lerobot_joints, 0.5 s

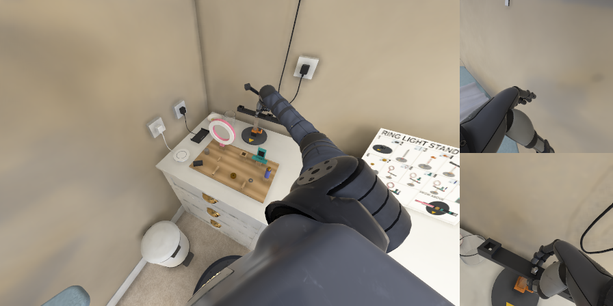R joints 27 54 -5 66 25 -67 63, 559 -675 182, 23 6 -97, 32 -95 1, 27, tips 15 25 124, 23 67 126, 6 68 125, -10 42 56, -22 42 51. L joints 72 117 -69 135 45 -53 133, 428 501 429, 76 -21 -61, -26 -96 0, 96, tips 15 12 123, 21 -106 124, 4 -106 125, -13 -107 122, -28 -104 102. Torso joints 797. Base. Head -42 49. Camera 108 -52 705, 48 -43 -76, -67 -74 0
{"right_j1.pos": 27.0, "right_j2.pos": 54.5, "right_j3.pos": -5.4, "right_j4.pos": 66.3, "right_j5.pos": 25.3, "right_j6.pos": -67.1, "right_j7.pos": 63.1, "right_grip.pos": 29, "right_thumb_x.pos": 14.8, "right_thumb_y.pos": 25.1, "right_thumb_z.pos": 124.1, "right_index_x.pos": 23.4, "right_index_y.pos": 67.4, "right_index_z.pos": 125.5, "right_middle_x.pos": 6.1, "right_middle_y.pos": 67.8, "right_middle_z.pos": 125.3, "right_ring_x.pos": -10.1, "right_ring_y.pos": 42.3, "right_ring_z.pos": 56.0, "right_little_x.pos": -21.9, "right_little_y.pos": 41.7, "right_little_z.pos": 51.2, "left_j1.pos": 71.8, "left_j2.pos": 117.3, "left_j3.pos": -68.7, "left_j4.pos": 135.3, "left_j5.pos": 45.1, "left_j6.pos": -52.8, "left_j7.pos": 133.3, "left_grip.pos": 100, "left_thumb_x.pos": 15.0, "left_thumb_y.pos": 12.0, "left_thumb_z.pos": 123.1, "left_index_x.pos": 21.1, "left_index_y.pos": -105.7, "left_index_z.pos": 124.2, "left_middle_x.pos": 4.0, "left_middle_y.pos": -106.2, "left_middle_z.pos": 125.3, "left_ring_x.pos": -12.5, "left_ring_y.pos": -106.9, "left_ring_z.pos": 121.5, "left_little_x.pos": -28.2, "left_little_y.pos": -104.4, "left_little_z.pos": 102.2, "t1.pos": 797.5, "forward.pos": 0.0, "left.pos": 0.0, "turn_left.pos": 0.0, "pan.pos": -41.9, "tilt.pos": 49.4}

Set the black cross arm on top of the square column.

{"right_j1.pos": 27.0, "right_j2.pos": 54.5, "right_j3.pos": -5.4, "right_j4.pos": 66.3, "right_j5.pos": 25.3, "right_j6.pos": -67.1, "right_j7.pos": 63.1, "right_grip.pos": 44, "right_thumb_x.pos": 14.6, "right_thumb_y.pos": 16.8, "right_thumb_z.pos": 124.2, "right_index_x.pos": 23.5, "right_index_y.pos": 75.8, "right_index_z.pos": 125.5, "right_middle_x.pos": 6.0, "right_middle_y.pos": 75.9, "right_middle_z.pos": 125.3, "right_ring_x.pos": -10.1, "right_ring_y.pos": 40.4, "right_ring_z.pos": 59.0, "right_little_x.pos": -21.9, "right_little_y.pos": 41.7, "right_little_z.pos": 54.2, "left_j1.pos": 71.8, "left_j2.pos": 117.3, "left_j3.pos": -68.7, "left_j4.pos": 135.3, "left_j5.pos": 45.1, "left_j6.pos": -52.8, "left_j7.pos": 133.3, "left_grip.pos": 100, "left_thumb_x.pos": 15.0, "left_thumb_y.pos": 11.9, "left_thumb_z.pos": 123.1, "left_index_x.pos": 21.1, "left_index_y.pos": -105.6, "left_index_z.pos": 124.2, "left_middle_x.pos": 4.0, "left_middle_y.pos": -106.2, "left_middle_z.pos": 125.3, "left_ring_x.pos": -12.6, "left_ring_y.pos": -106.9, "left_ring_z.pos": 121.5, "left_little_x.pos": -28.2, "left_little_y.pos": -104.3, "left_little_z.pos": 102.2, "t1.pos": 797.5, "forward.pos": 0.0, "left.pos": 0.0, "turn_left.pos": 0.0, "pan.pos": -41.9, "tilt.pos": 49.4}
